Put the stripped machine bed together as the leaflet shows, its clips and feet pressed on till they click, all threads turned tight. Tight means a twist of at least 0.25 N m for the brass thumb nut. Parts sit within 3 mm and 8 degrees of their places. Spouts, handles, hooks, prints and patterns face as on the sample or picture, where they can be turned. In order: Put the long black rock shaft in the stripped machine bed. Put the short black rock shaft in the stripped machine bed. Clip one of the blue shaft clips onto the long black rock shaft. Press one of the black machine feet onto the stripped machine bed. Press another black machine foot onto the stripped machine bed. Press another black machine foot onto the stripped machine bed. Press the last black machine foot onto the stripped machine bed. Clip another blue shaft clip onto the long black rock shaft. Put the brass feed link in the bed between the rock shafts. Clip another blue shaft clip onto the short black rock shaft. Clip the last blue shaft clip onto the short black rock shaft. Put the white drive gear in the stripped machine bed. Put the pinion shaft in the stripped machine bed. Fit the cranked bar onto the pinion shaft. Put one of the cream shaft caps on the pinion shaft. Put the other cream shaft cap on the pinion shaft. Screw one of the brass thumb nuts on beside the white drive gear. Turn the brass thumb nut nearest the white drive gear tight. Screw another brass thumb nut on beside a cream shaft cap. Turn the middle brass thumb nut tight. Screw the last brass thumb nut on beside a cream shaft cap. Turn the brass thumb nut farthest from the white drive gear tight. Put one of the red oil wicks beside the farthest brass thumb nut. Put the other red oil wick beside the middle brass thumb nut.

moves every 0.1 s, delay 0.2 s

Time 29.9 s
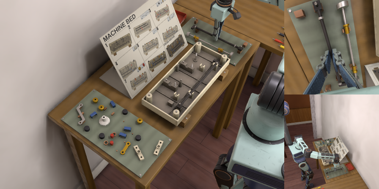C553 R588767536499600500437499422008e639677467

R491466483500517500500e505477493
R487472476500518500500e506478492
R485478471499518500500e506479491
R483484468499518500500e505482492
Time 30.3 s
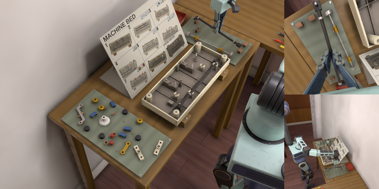C553 R586754532500600501422500437008e641670465

R482488467499518500500
R482492467499518500500
R481494466499518501500
R481496465499518501500e501487494
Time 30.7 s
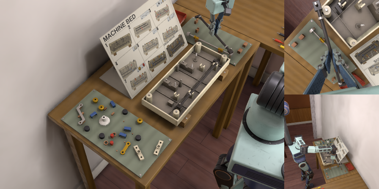C553 R579746518500600501408500461008e643661461

R481497465500518501500e500489495
R481498465500518500500e497487496
R481499465499518500500e494486497
R481499466499518501500e493487497
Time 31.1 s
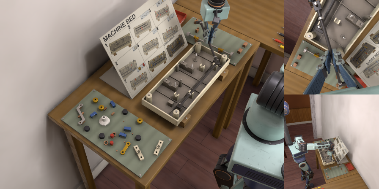C553 R570745501500600501400500491008e643652458

R481500466499518501500e493487497
R481501465499518500500e489487499
R481502465499518500500e487487500
R480503465499518501500e486487500
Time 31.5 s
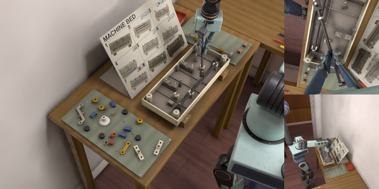C553 R562745486500600500402500519008e639646456

R481504465500518501500e484488501
R483508467500518500500e482491503
R483512469499517500500e480494505
R487514476499514501500e483497505
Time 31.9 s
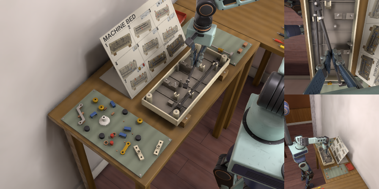C553 R554747470500600501411500545008e631640457

R493514487500510501500e489501505
R498511495500506501500
R500506499
R500503500
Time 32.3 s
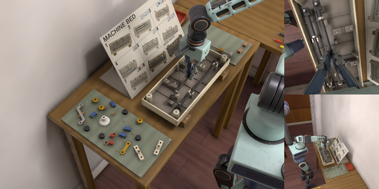C553 R549753462500600501421499561008e626640459

hold
hold
hold
R501500500500500499500
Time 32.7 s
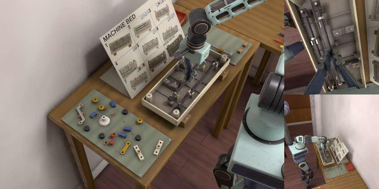C553 R549754462499600500421499562008e626641459

R501502500
R500503500
R500504500
R500505500
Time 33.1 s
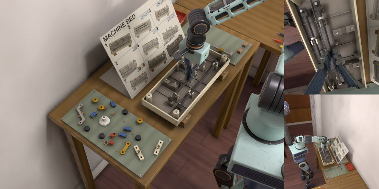C553 R549755462500600500421500562008e625641460

R500506500
R500506500
R500506500
R500504500
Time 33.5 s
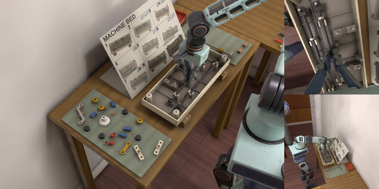C553 R549758462500600500421500562008e624642461

hold
hold
R500501500500500499530
hold
hold
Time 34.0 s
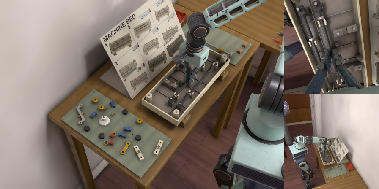C553 R549759462500600500421500562008e624642461

hold
R500500500
hold
R500497500
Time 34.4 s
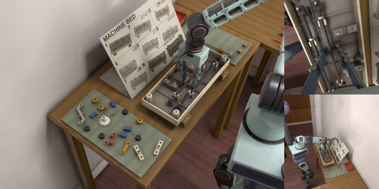C553 R549759462501600500421501562038e623642461

R500491500
R496483499500501501500e503493494
R488474497500503500500e499489494
R476472495500505500500e486489498
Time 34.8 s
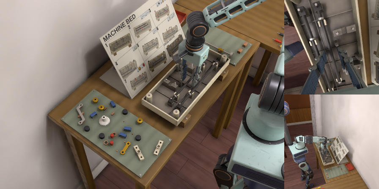C553 R549755461500600500422500562038e624640460

R462478491500505500500e471493504
R454487490500505500500e460498508
R451492489500506500500e455501509
R450495489500506501500e453503507
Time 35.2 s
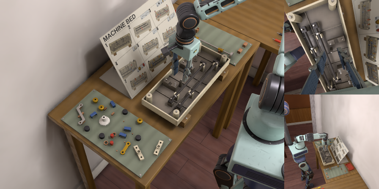C553 R534746458501600500427500568038e612637461

R451497488500506501500e455505505
R450498488500506501500e454508504
R451500489500505501500e455509501
R451501489500505501500e455510499
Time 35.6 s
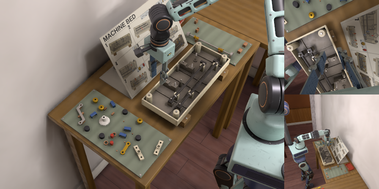C553 R515744453501600500433500574038e597638463

R451502489500506501500e456512497
R451506489500506501500e455514495
R452511489500505501500e456517493
R455517490500505501500e459520493
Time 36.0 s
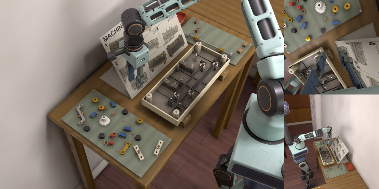C553 R491745448501600499440501580038e571645462

R463525492501505501500e464522493
R474530495501505501500e473521495
R485530497500504502500e484518499
R494524499500503502500e492513501
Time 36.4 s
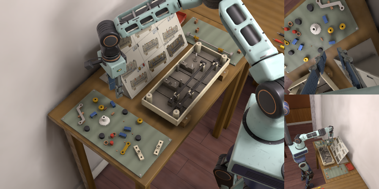C553 R474755444501600500446501584038e555655459

R499516500e497508501
R500509500e499504501
R500503500e501501501
hold
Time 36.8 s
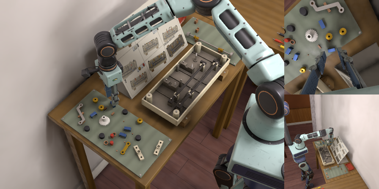C553 R473763444500600499449500586038e552659459

hold
hold
R501504501500501500500
R502509502
R502513501
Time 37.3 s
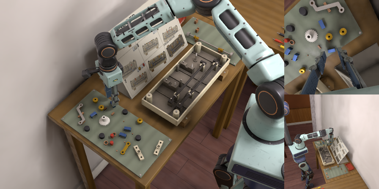C553 R473763444499600500449500586038e552659459

R501514500
R500511500
R500507501
R500503500
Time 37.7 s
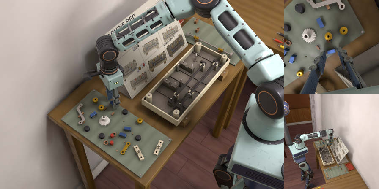C553 R473768444499600499449500586038e552661459

hold
hold
hold
R499500500500500500462
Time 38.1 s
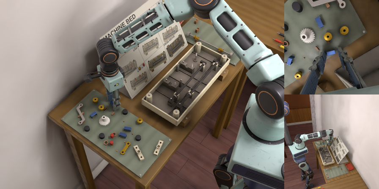C553 R473770444499600500449500586038e551662459

hold
hold
hold
hold
hold
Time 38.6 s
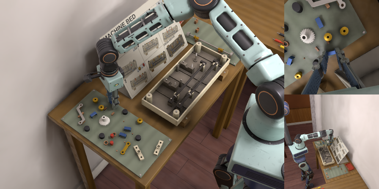C553 R473770444499600500449500586025e551662459

hold
hold
R501497500
R501490500e502497501
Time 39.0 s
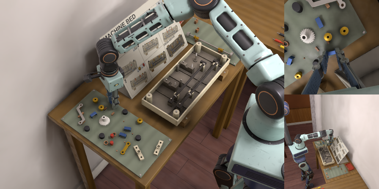C553 R473770444499600500449500586024e551662459

R502479500500499500500e506491501
R506468501500497499500e511483500
R515461501500495500500e519476501
R527460501500494500500e530471503
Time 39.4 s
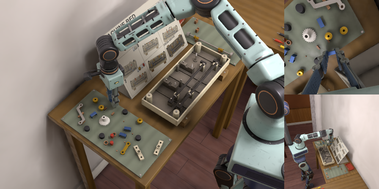C553 R474765444499600500449500586024e553660460

R538467501500494499500e537471504
R545476501499494499500e541475505
R550483502499494499500e545478504
R551489502499494499500e546482502
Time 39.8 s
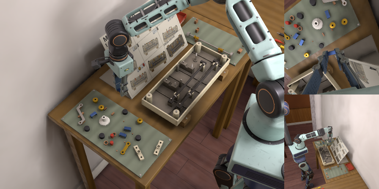C553 R487748444499600500441499580024e570644461

R553492502500494499500e548484500
R554495502500494499500e548486498
R554498502499494499500e548488496
R554500502499494499500e548491494
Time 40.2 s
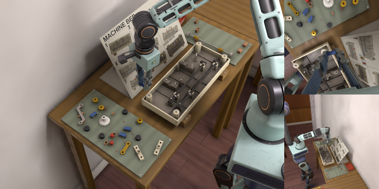C553 R507743445499600500434499575024e586638462

R553502502500494499500e548493492
R553504502500494499500e548495489
R550508502499494499500e544498489
R544513501499494499500e537502491
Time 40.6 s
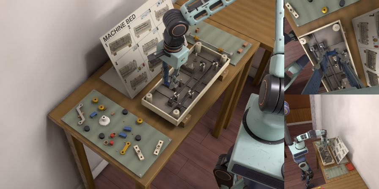C553 R533743446499600500427499568024e614633457

R531516501500496499500e524505495
R516515500500498499500e509506501
R506512500500498499500
R501507500
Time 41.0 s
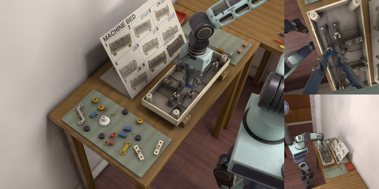C553 R550749447499600500422500563024e626635455

R500503500
hold
hold
hold
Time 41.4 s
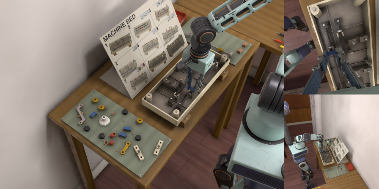C553 R551752447500600500421500561024e625635456

R499502500500501500500
R500504500
R500504500
R500503499
R500505500
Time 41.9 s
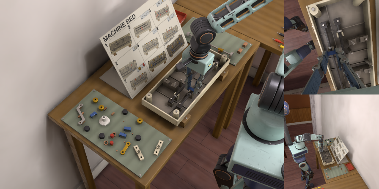C553 R551752447500600500422500562024e624636457

R500506500
R500507500
R500507500
R500509500
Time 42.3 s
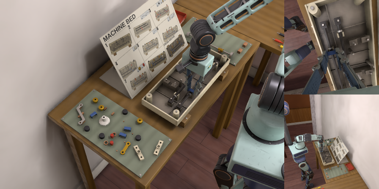C553 R551755447500600500422500562024e623636458

R500512500e495508506
R500517500e495511509
R500521500e494513510
R500518500
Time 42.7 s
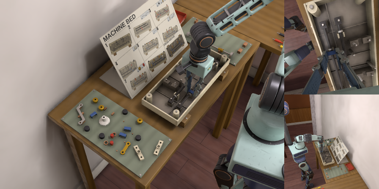C553 R551756447500600500422500562024e622638459

R500511500
hold
hold
R500506501
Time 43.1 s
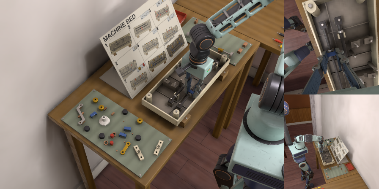C553 R551758447500600500422500562024e622639459

R500504501
R500501500
R500499500
hold
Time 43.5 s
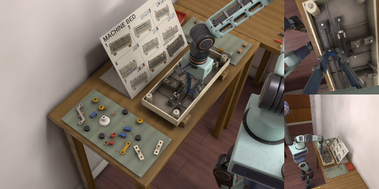C553 R551758447500600500422500562024e622638459

hold
R500501500
R500503500
R500502500
R500501501
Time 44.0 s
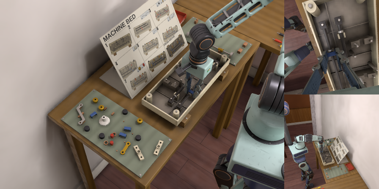C553 R551758447500600500422500562024e622638459

hold
hold
R500501500500500500510
R500501500500500500507
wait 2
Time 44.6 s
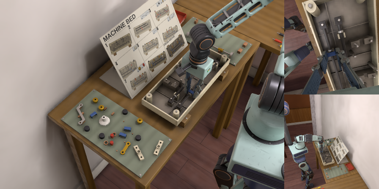C553 R551758447500600500422500562031e622638459

R500497500
R500491500
R496483499500498500500e502495495
R487476497500494500500e498494496
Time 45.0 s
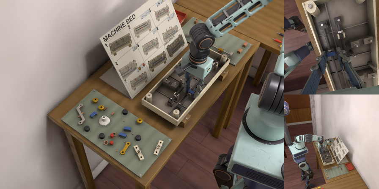C553 R550757447500600500422500562031e622638459

R474476495500491500500e485496502
R461481493500489499500e469500509
R453489492500488500500e458505513
R450494491500489500500e455508513
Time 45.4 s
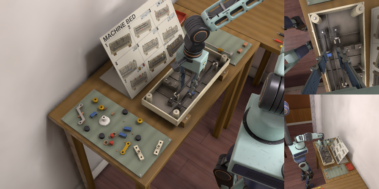C553 R543748445500600500416500554031e620635458

R451496490500489500500e453510511
R451497490500489500500e454511508
R451499491500489501500e455513505
R452502491500488501500e456514503
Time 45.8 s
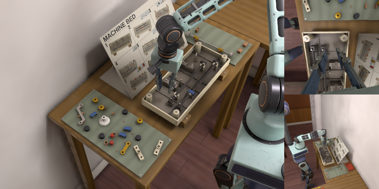C553 R518745441501600500407501536031e595640464

R451505491500488501500e454517501
R451510491500489501500e455519499
R457518492500489501500e459522499
R465527494501489501500e464525499
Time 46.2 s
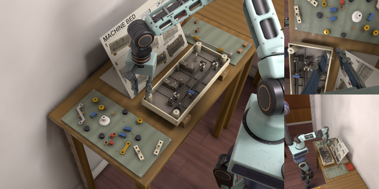C553 R499746437501600499402501521031e579645464

R476531496501490501500e474524500
R487531498500492501500e485520501
R495524500500495502500e493514502
R499516500500497501500e497509502
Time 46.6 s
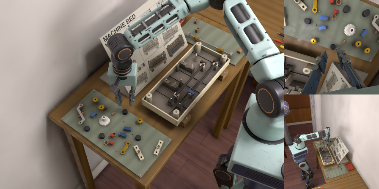C553 R486758434501600500400501506031e563656463

R500508500500498501500e500505502
R500503500
hold
hold
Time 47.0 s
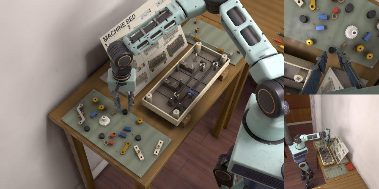C553 R485764434500600499400500501031e560660464

R500504500
R500509500
R500513500
R500514500
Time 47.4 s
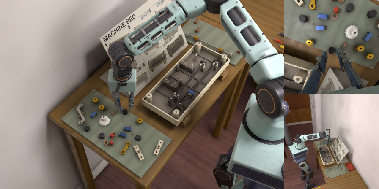C553 R485765434500600500400500501031e561661464

R500511500
R500507500
hold
R500501500
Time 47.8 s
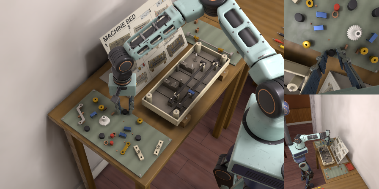C553 R485771434500600499400500501031e559663464

hold
hold
R500500500500500500469
hold
hold
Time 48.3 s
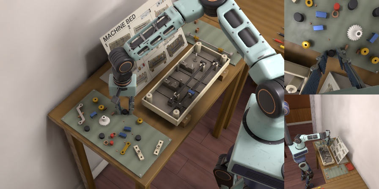C553 R485771434500600499400500501030e559663464

hold
hold
hold
hold
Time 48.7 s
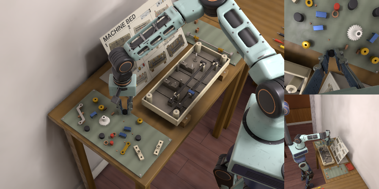C553 R485771434500600499400500501019e559663464

hold
R500496500
R500490500e502497500
R502481501e506492500
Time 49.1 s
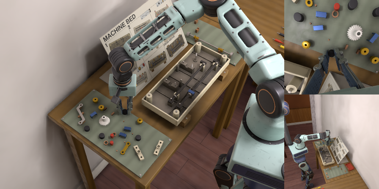C553 R485771434500600499400500501019e559663464

R505469503e512483500
R512461506e519476500
R521459511e529475502
R530465516e537478504
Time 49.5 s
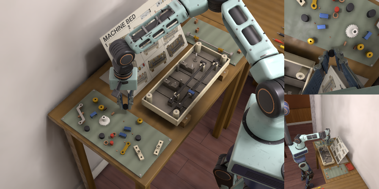C553 R488758436499600500400499501019e565656464

R536470520500500499500e542480504
R541477522e545483503
R542484522e547487502
R544487524e548490500
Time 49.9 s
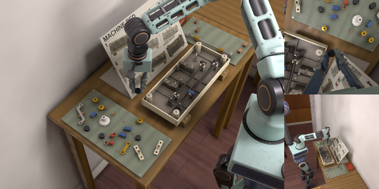C553 R503744444499600500400499501019e583647466

R545490525e549491497
R545492524e548493495
R544493523e547496493
R546495525e546498491
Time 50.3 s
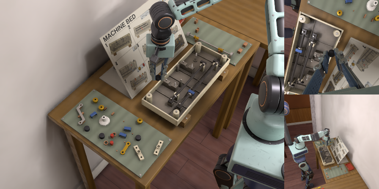C553 R522739455499600500400499501019e606643465

R546496525e545500489
R545497524e543501487
R546498525e542502485
R546499525e539503483
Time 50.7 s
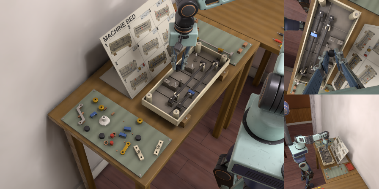C553 R540738464499600500400499501019e622642462

R545499525e536504482
R545500524e534505482
R546501525e532506482
R546504524500500499500e528508483
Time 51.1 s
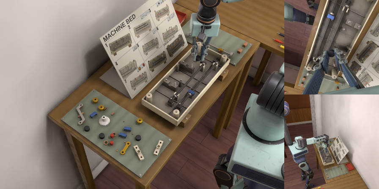C553 R562737477499600500400499501019e644645453

R546507524e525509484
R542510523e521510487
R536515520e518512490
R525518514e512511495
